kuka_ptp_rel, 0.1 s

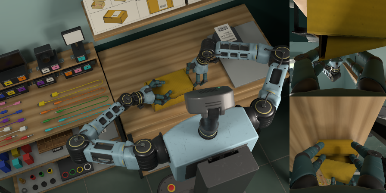R joints 87 51 -92 111 -86 74 57, 439 -125 905, 0 25 -97, -100 -3 0, 63, tips 18 -40 131, 19 40 131, -19 40 131, -19 -41 131. L joints 70 64 -94 120 -42 22 17, 415 36 931, 16 -91 -37, 98 18 -2, 66, tips 16 44 131, 19 -38 131, -19 -30 131, -19 29 131. Torso joints 662. Base. Camera -409 298 2504, 46 -9 -88, -33 -94 -8

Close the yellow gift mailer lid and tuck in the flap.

R: PTP_REL {A1 0.03, A2 0.01, A3 0.01, A4 0.06, A5 0.00, A6 0.02, A7 0.05}
R: GRIP(63.4)
R: SET_ring({ring_x 0.0, ring_y 1.0, ring_z -0.1})
L: PTP_REL {A1 0.47, A2 -0.16, A3 -0.63, A4 -0.13, A5 0.57, A6 -0.32, A7 1.67}
L: GRIP(54.8)
L: SET_thumb({thumb_x -0.3, thumb_y 1.1, thumb_z -0.3})
L: SET_middle({middle_x 0.0, middle_y -1.0, middle_z 0.0})
L: SET_ring({ring_x 0.0, ring_y 1.0, ring_z -0.1})
